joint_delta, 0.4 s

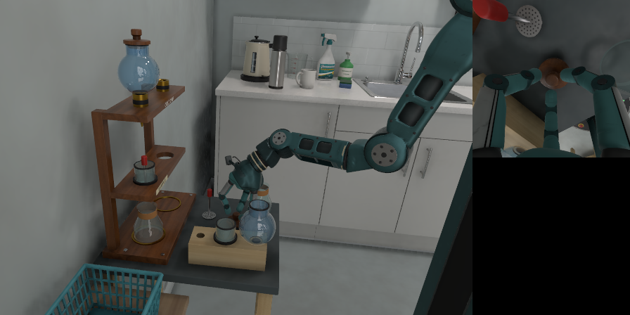R joints 33 9 76 41 -50 119, 487 -182 48, 20 -1 -98, -97 -17 -19, 31, tips 0 -24 152, 20 12 152, -21 12 152. Torso joints 711. Camera 493 678 588, 0 -92 -40, -100 -3 5

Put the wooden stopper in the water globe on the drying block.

R500503472516521476499t500501500i499500500m501499500
